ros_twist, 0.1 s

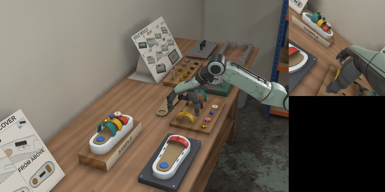R 559 250 100, 0 1 -100, 97 24 0, 101, tips 20 -4 149, 31 116 150, 8 116 150, -14 49 79. Base. Camera -124 1301 879, 57 -66 -49, -77 -64 -4

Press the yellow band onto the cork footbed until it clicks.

twist: {linear: {x: 0.047, y: -0.098, z: -0.039}, angular: {x: 0.00, y: 0.00, z: 0.00}}
gripper: {position: 0.101}
thumb: {thumb_x: 0.000, thumb_y: 0.000, thumb_z: 0.000}
index: {index_x: 0.000, index_y: 0.000, index_z: 0.000}
middle: {middle_x: 0.000, middle_y: 0.000, middle_z: 0.000}
ring: {ring_x: 0.000, ring_y: 0.000, ring_z: 0.000}
cmd_vel: {linear: {x: 0.000, y: 0.000}, angular: {z: 0.00}}
